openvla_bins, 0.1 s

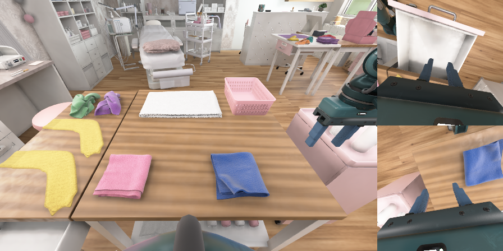R 359 42 398, 0 77 64, -100 0 1, 60. L -556 283 236, 3 76 65, -100 5 -2, 34. Base. Head 0 40. Camera 1278, 0 -77 -64

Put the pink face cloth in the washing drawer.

128 128 128 128 128 128 139 129 126 130 127 129 130 78 128 128 128 128 128
